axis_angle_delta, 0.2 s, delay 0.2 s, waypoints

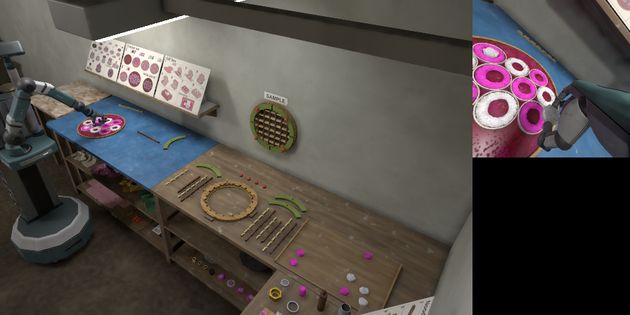R 107 551 80, 0 0 -100, 11 99 0, 20, tips 16 23 106, 17 71 108, 6 45 63. Base. Camera 2300 -544 1393, -51 63 -59, 78 62 -1

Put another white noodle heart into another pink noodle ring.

position: -9.4 2.8 -1.2; rotation: 0.00 0.00 1.00 5.5; gripper: 0.5; thumb: 0.0 0.5 -0.2; index: 0.1 -0.5 -0.2; middle: 0.0 0.0 0.0
base: 0.0 0.0 0.0
